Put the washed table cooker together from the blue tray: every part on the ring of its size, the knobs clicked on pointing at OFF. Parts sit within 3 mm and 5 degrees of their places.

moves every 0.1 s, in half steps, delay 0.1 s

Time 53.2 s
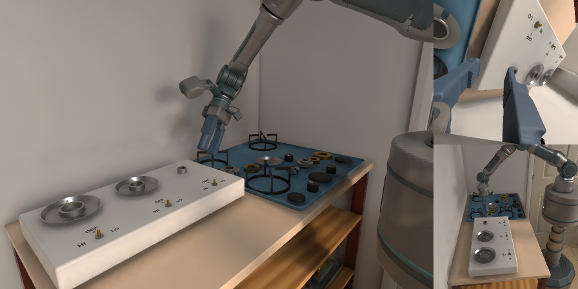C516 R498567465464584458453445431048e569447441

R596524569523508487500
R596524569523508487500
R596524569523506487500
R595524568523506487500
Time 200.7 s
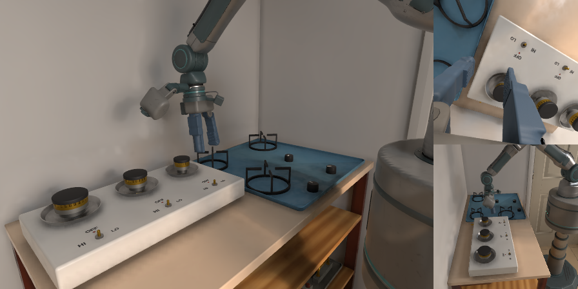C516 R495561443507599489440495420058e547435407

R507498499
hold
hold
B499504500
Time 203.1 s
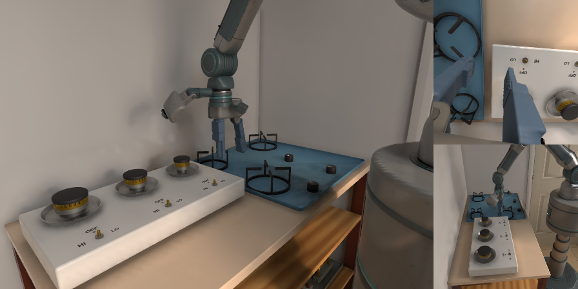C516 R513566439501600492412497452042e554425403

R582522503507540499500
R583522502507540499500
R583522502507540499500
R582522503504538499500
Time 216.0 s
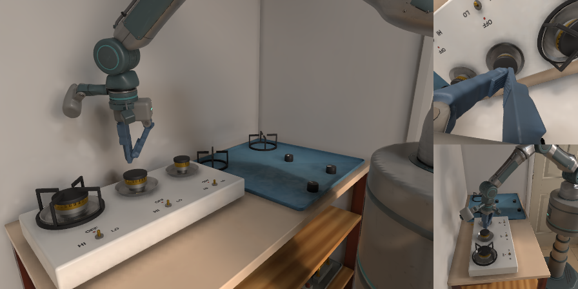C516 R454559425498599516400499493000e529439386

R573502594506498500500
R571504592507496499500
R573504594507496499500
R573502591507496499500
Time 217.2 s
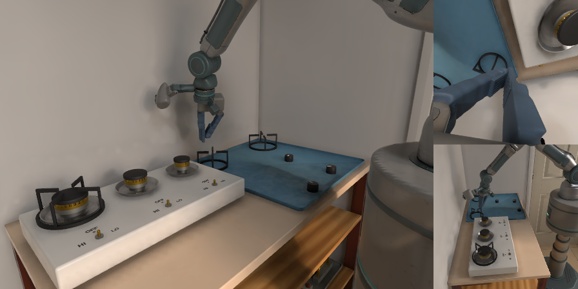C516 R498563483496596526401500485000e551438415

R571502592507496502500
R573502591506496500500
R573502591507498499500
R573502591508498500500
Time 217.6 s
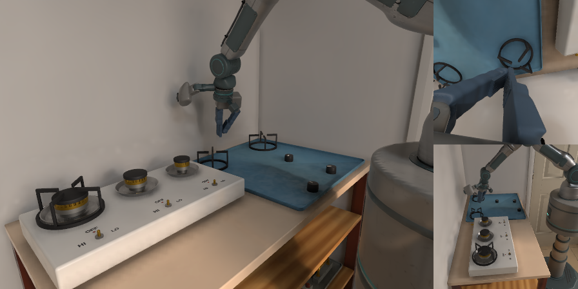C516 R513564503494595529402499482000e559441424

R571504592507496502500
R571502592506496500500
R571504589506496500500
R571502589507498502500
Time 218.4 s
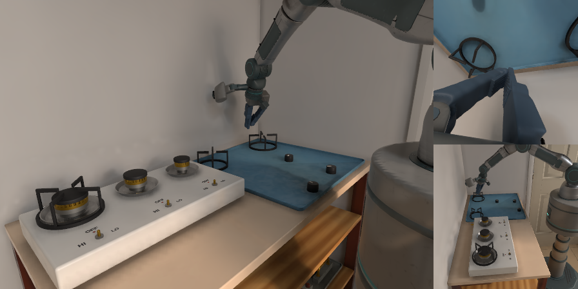C516 R540566539491593536403499477000e574455440

R569500586
R563502580506498500500
R548502561506498500500
R531500539506498500500
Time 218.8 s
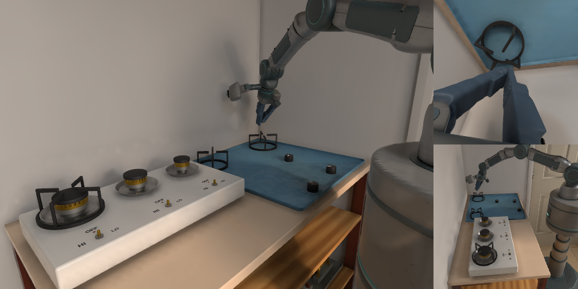C516 R556568560489591539403500475000e584473449

R515494516
hold
hold
hold
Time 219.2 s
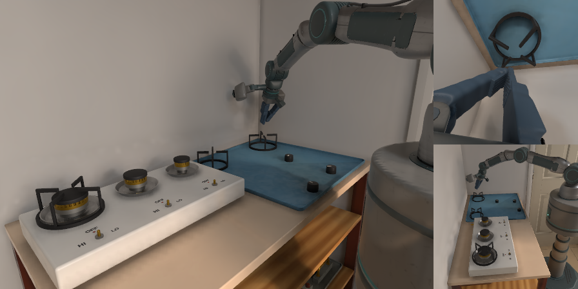C516 R559568564489591541403500474000e585475450

hold
hold
R496496496
R495496494
hold
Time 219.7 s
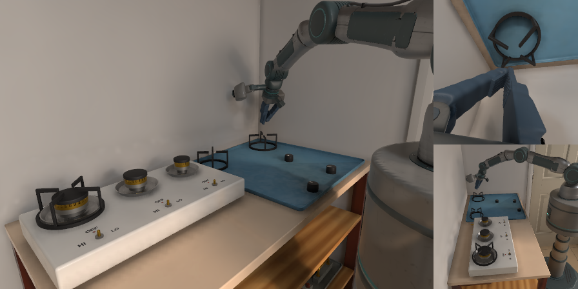C516 R558568564489591541403500474000e585475450

hold
hold
R499512496
R499528496
R497544494
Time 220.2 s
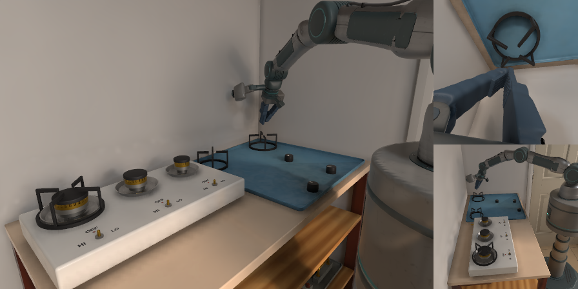C516 R558570564489591541403500474000e584477450

R499546496
R500536494
R500520494
R501504486
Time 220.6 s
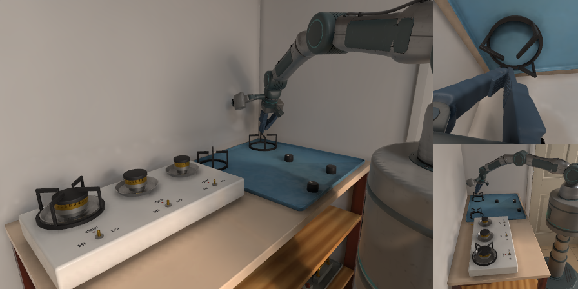C516 R558578563489591541403500474000e584482451

R500500476
R500496470
R500496467
R501496466
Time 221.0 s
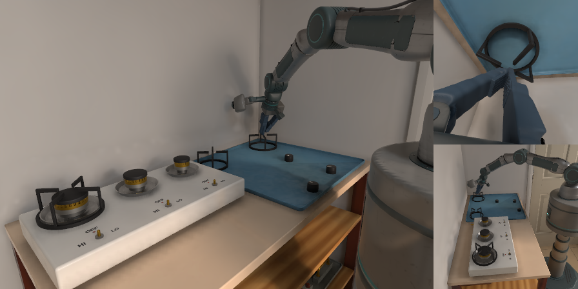C516 R558579559489591541403500474000e584475449

R500496465
R500500465
R501500469
R501492480
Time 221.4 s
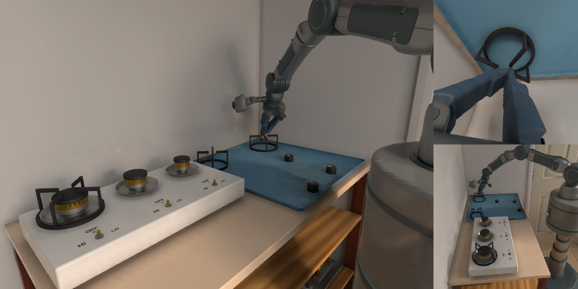C516 R558578553489590541403500474000e584468447

R499482490497500500522
R499476490493504498500
R499476482487508498500
R497484467479512495500
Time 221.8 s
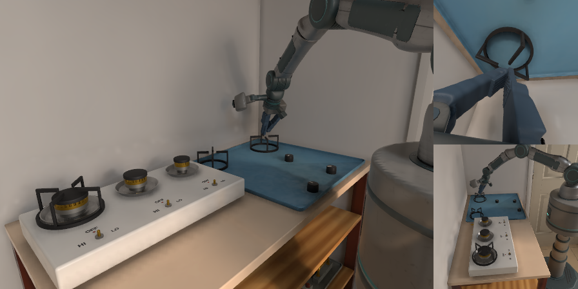C516 R558576551490592538403500476005e583465447

R495492456473516495500
R495500450468520494500
R495502450468520494500
R495502450468518497500
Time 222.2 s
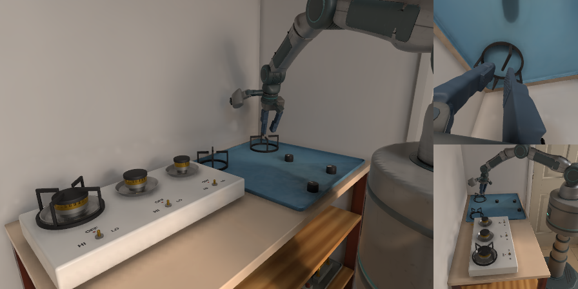C516 R557575544496597523401500486022e581467447

R493498452470518497500
R497498462477514499500
R497498473486508499500
R499498484493504501500
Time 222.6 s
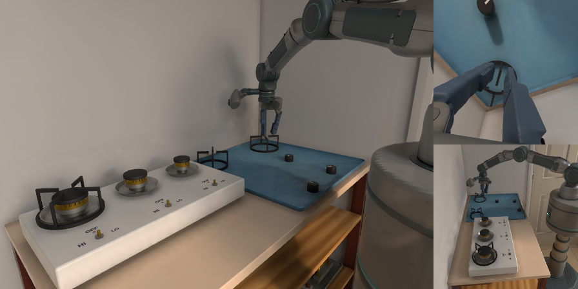C516 R556575535500600502400500499022e580473448

hold
hold
R500498497
hold
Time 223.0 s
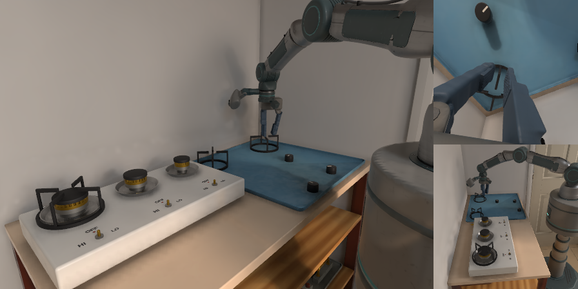C516 R556575534500600500400500500022e580474448

hold
hold
R498488489
R497480476
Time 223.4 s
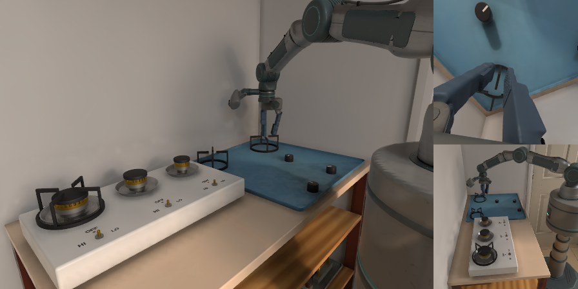C516 R556575534500600500400500500022e580474448

R494484449500498500500
R490496427499496499500
R490502430
R492502450500498500500
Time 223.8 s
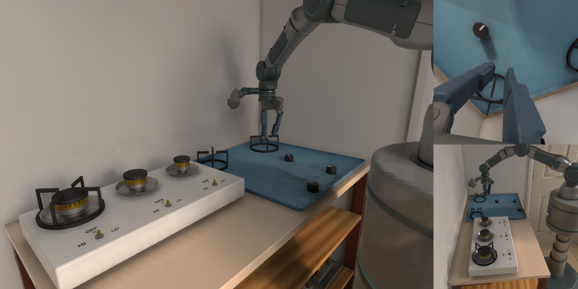C516 R554574522500600500400500499022e578460443

R498500474
hold
hold
hold
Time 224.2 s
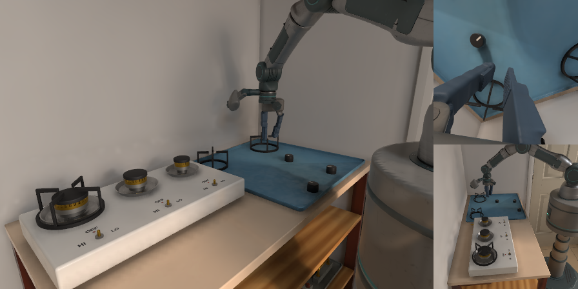C516 R554574519500600500400500498022e578457442

B500499500
B502491500
B505476500
R503498500 B509461500
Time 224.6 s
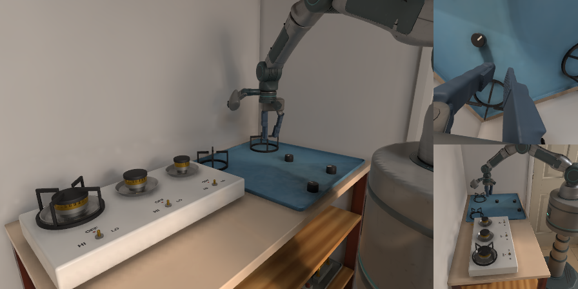C516 R556574521500600500400500498022e581457445

B511452500
B511452500
B509460500
B505475500
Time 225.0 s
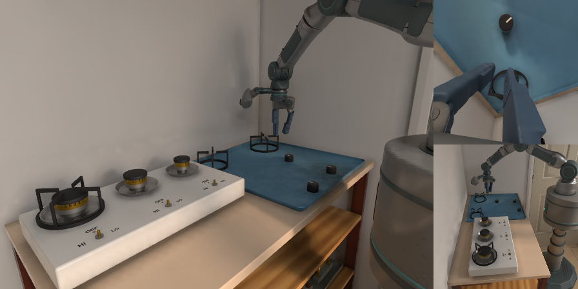C516 R571574536499600500400499498022e595457459

hold
hold
hold
hold
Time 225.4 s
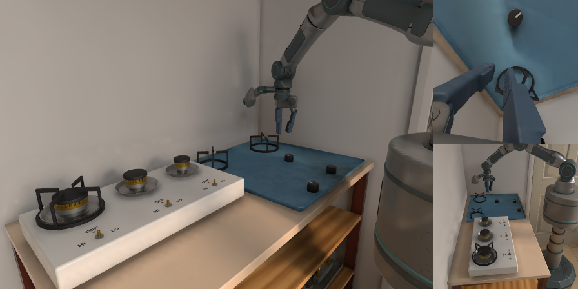C516 R572574536500600500400500498022e596457460

hold
hold
hold
hold
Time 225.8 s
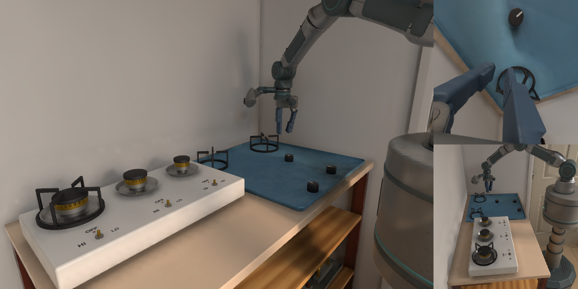C516 R573574537500600500400500498022e597457460

R490490498
R479486501
R452494507500498500500
R432508509500496500500
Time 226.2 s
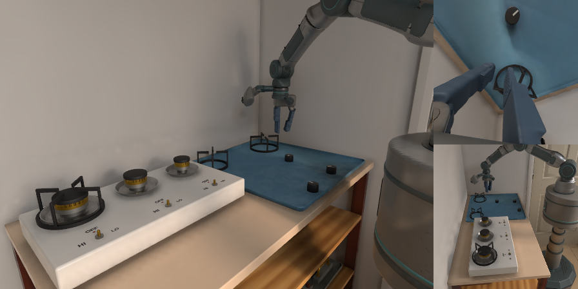C516 R569573537500600500400500498022e596457460

R433516507
R452510504501498499500
R479502501
hold
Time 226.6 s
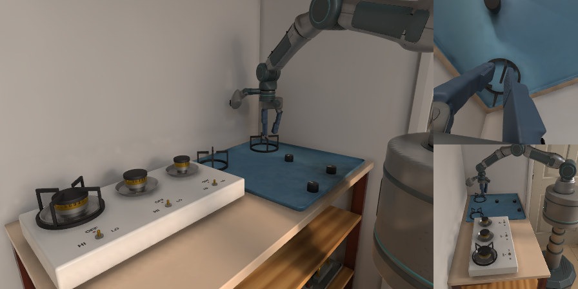C516 R557576539501600500400501496022e588466461

hold
hold
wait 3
R501498499
hold
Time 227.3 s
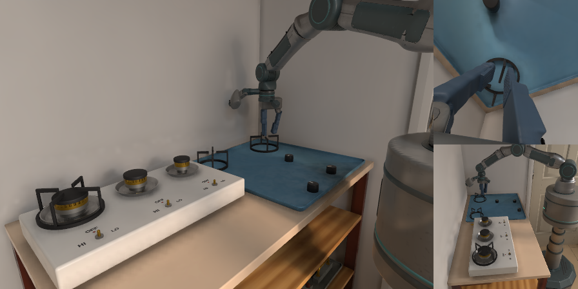C516 R557576539500600500400500496022e589466461

hold
hold
R500512497
R500528497500498500500
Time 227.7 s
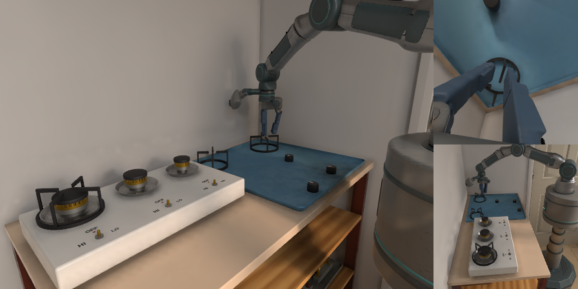C516 R558576540500600500400500496022e589466461

R502542496
R500544497
R500532497
R500518497
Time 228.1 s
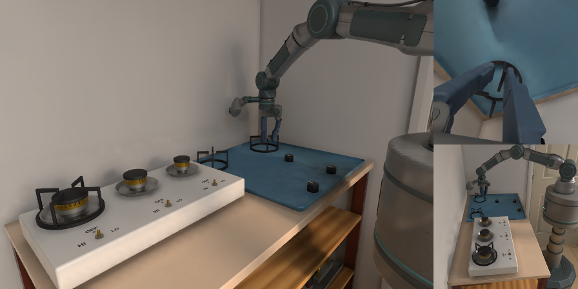C516 R558585540500600500400500495022e588473463

R500506497
R502504496
hold
hold
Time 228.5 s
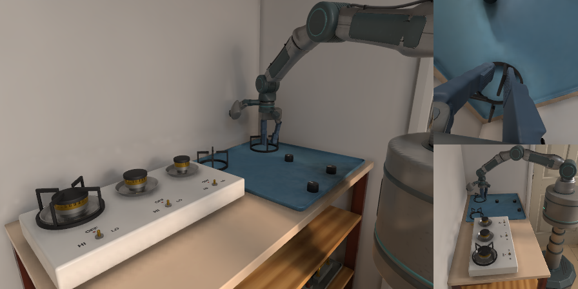C516 R558587540500600500400500495022e588473463

R499496496500500500484
hold
hold
hold
hold
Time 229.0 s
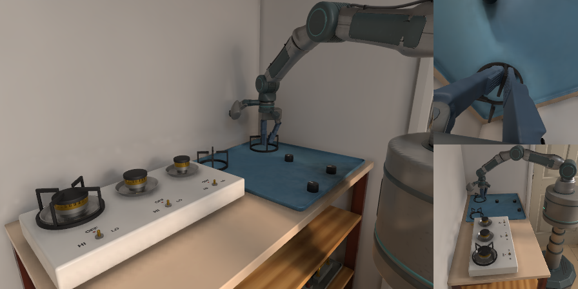C516 R558587539500600500400500495005e588473463

hold
R497482494500500500497
R492468488
R470456468
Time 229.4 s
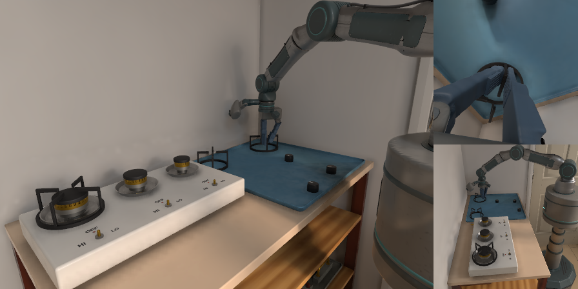C516 R557584539500600500400500495005e588471462

R448452444
R429454426
R424458420501502501500
R423462419
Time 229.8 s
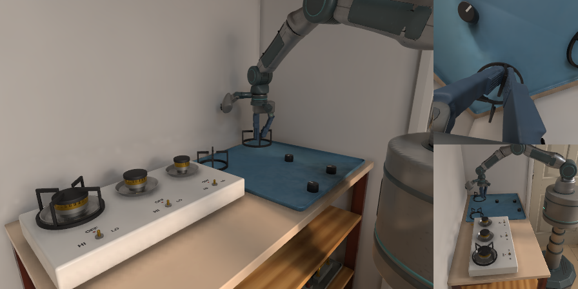C516 R544576526500600500400500496005e581458454

R424462420
R424462420
R425462419
R424466418500502500500
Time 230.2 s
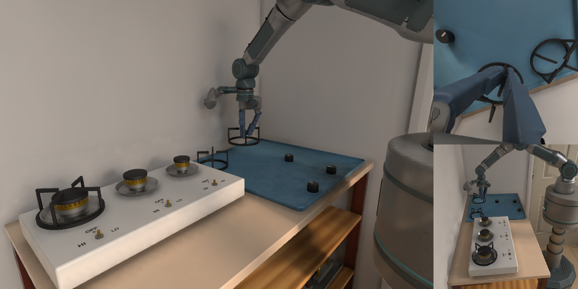C516 R528569509500600500400500496005e573449444

R423468419
R423472419
R424474418
R424476418
